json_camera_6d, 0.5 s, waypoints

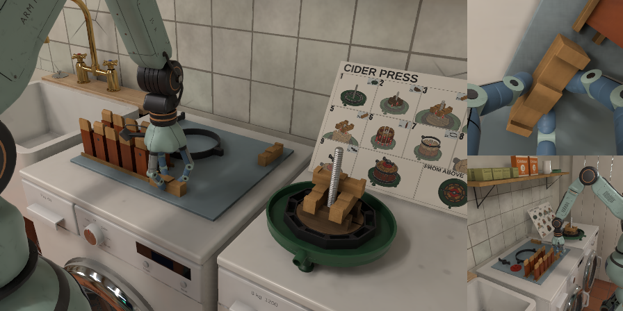R -155 58 944, -1 89 46, 55 -38 74, 33, tips 0 -21 148, 22 15 147, -22 15 147. Base. Camera 523, 1 -89 -46
{"arm": {"position": [-0.155, 0.058, 0.944], "rotation": [-0.833, -0.265, 0.485, 0.552, -0.381, 0.741], "gripper": 0.033, "thumb": [0.000, -0.021, 0.148], "index": [0.022, 0.015, 0.147], "middle": [-0.022, 0.015, 0.147]}, "base": [0.000, 0.000, 0.000]}

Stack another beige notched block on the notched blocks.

{"arm": {"position": [-0.137, 0.032, 0.916], "rotation": [-0.825, -0.273, 0.494, 0.564, -0.378, 0.734], "gripper": 0.018, "thumb": [0.000, -0.010, 0.144], "index": [0.018, 0.006, 0.145], "middle": [-0.018, 0.006, 0.145]}, "base": [0.000, 0.000, 0.000]}
